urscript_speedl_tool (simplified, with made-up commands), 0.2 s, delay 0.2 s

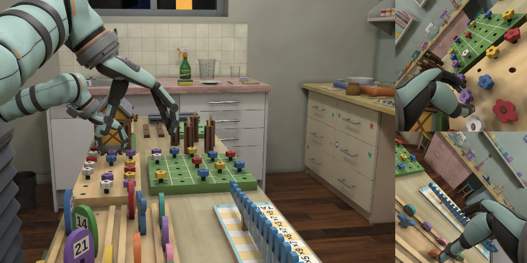R -90 136 624, 0 100 0, 99 0 15, 81, tips 13 -10 103, 18 89 104, 3 90 105. L -237 308 1115, 0 100 0, -95 0 -30, 35, tips 13 -15 104, 20 -63 105, 6 -63 105. Base. Camera 334, 0 22 98, 100 0 0

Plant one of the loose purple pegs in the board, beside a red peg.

right: speedl(in_tool([0.000, 0.000, 0.000, 0.00, 0.00, 0.00]), a=5)
right: rq_move(0)
right: set_thumb([0.000, 0.000, 0.000])
right: set_index([0.000, 0.000, 0.000])
right: set_middle([0.000, 0.000, 0.000])
left: speedl(in_tool([0.001, 0.000, 0.005, 0.00, 0.00, 0.00]), a=5)
left: rq_move(218)
left: set_thumb([0.000, -0.038, 0.000])
left: set_index([0.000, 0.035, 0.000])
left: set_middle([0.000, 0.030, 0.000])
set_base([0.000, 0.000, 0.00])
